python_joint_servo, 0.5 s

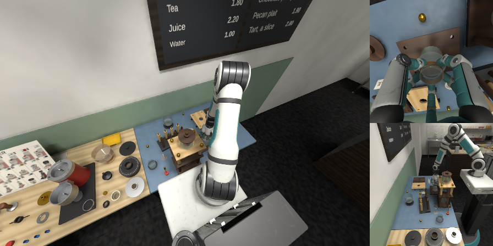R joints 33 41 121 1 18 -57, 417 -229 117, 1 0 -100, 92 40 1, 43, tips 0 -30 145, 29 -9 145, 17 24 146, -17 24 146, -28 -9 145. Torso joints 852. Base. Head -25 52. Camera 11 153 972, 56 -26 -79, -42 -91 0
arm.servo_j([0.575, 0.710, 2.116, 0.021, 0.312, -1.003])
arm.gripper.move(0.043)
arm.move_thumb(0.000, -0.030, 0.145)
arm.move_index(0.029, -0.009, 0.145)
arm.move_middle(0.017, 0.024, 0.146)
arm.move_ring(-0.017, 0.024, 0.146)
arm.move_little(-0.028, -0.009, 0.145)
torso.move(0.852)
base.move(0.000, 0.000, 0.000)
head.move(-0.436, 0.907)

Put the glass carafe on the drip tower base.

arm.servo_j([0.574, 0.746, 2.103, 0.023, 0.290, -1.004])
arm.gripper.move(0.028)
arm.move_thumb(0.000, -0.011, 0.136)
arm.move_index(0.003, 0.000, 0.130)
arm.move_middle(0.001, 0.001, 0.130)
arm.move_ring(-0.001, 0.002, 0.131)
arm.move_little(-0.001, -0.001, 0.130)
